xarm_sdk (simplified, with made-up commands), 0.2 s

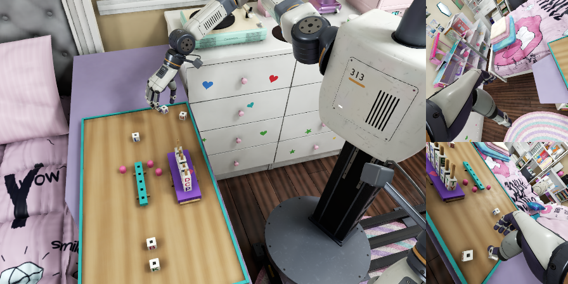R 347 -565 835, 0 0 -100, 100 5 0, 42, tips 15 18 124, 21 76 126, 4 76 126, -13 76 122, -28 77 109. L 575 245 1093, 0 0 -100, -100 0 0, 96, tips 15 12 123, 21 -106 124, 4 -106 125, -13 -107 122, -28 -104 102. Base. Camera 779 212 1546, -45 -53 -72, -77 64 1
right.set_servo_cartesian([347.1, -565.1, 834.6, -179.8, 0.0, 93.1])
right.set_gripper_position(372)
right.move_thumb(15.1, 18.5, 124.3)
right.move_index(21.2, 75.6, 125.8)
right.move_middle(4.1, 75.5, 125.5)
right.move_ring(-13.0, 75.7, 121.9)
right.move_little(-27.5, 77.4, 109.3)
left.set_servo_cartesian([575.4, 244.6, 1093.1, 180.0, -0.1, -90.0])
left.set_gripper_position(850)
left.move_thumb(15.1, 12.0, 123.1)
left.move_index(21.1, -105.7, 124.2)
left.move_middle(4.0, -106.2, 125.3)
left.move_ring(-12.5, -106.9, 121.5)
left.move_little(-28.1, -104.4, 102.2)
base.move(0.0, 0.0, 0.0)

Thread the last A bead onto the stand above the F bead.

right.set_servo_cartesian([331.5, -602.8, 816.6, -179.8, 0.0, 97.6])
right.move_thumb(15.2, 18.6, 124.3)
right.move_index(21.3, 76.4, 125.7)
right.move_middle(4.1, 75.1, 125.7)
right.move_ring(-13.0, 75.9, 122.0)
right.move_little(-27.5, 77.5, 109.3)
left.set_servo_cartesian([575.3, 244.2, 1093.4, 180.0, 0.0, -90.0])
